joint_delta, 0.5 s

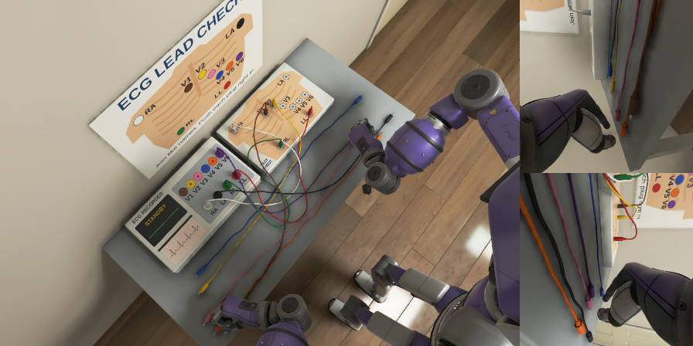R joints 100 43 -123 116 12 -107 74, 449 -302 42, 5 -82 -57, 100 1 8, 6, tips 15 32 124, 16 62 125, 7 43 74, -10 40 66. L joints 96 64 -123 122 -2 -97 69, 411 402 41, 5 82 -58, -100 0 -8, 5, tips 15 -32 124, 16 -61 125, 7 -43 74, -10 -40 66. Torso joints 451. Base. Camera 401 243 1054, 20 -21 -96, -75 -66 -1

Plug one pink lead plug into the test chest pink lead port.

R462482495454478522516501t500500500i500500500m500500500r500500499 L461473501451487516530501t500500500i500501500m500500500r500500499 B500500500
